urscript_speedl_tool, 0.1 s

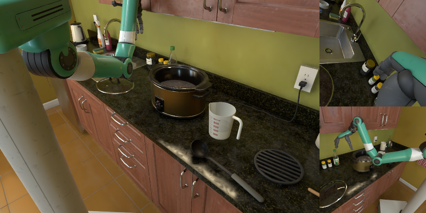R -153 337 1298, 0 100 0, 8 0 100, 119, tips 21 -14 152, 30 130 154, 6 130 155. Camera 718, -3 55 83, 100 6 0

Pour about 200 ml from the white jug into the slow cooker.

speedl(in_tool([0.000, 0.000, 0.001, 0.00, 0.00, 0.00]), a=5)
rq_move(0)
set_thumb([0.000, 0.000, 0.000])
set_index([0.000, 0.000, 0.000])
set_middle([0.000, 0.000, 0.000])
